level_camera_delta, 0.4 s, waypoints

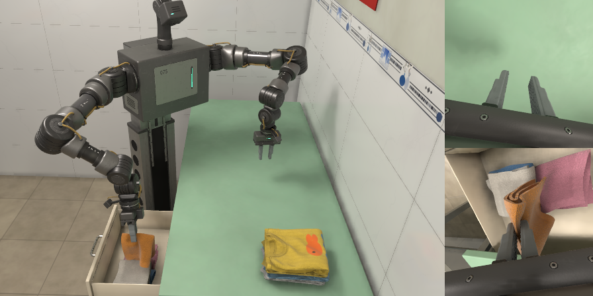R -290 1033 1021, 10 95 -31, 0 31 95, 8. L 219 932 1434, 0 100 0, -99 0 -17, 32. Base. Camera 1838, 2 53 85, 100 -3 0

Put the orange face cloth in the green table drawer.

R500593603483500500497 L500500500 B500500500
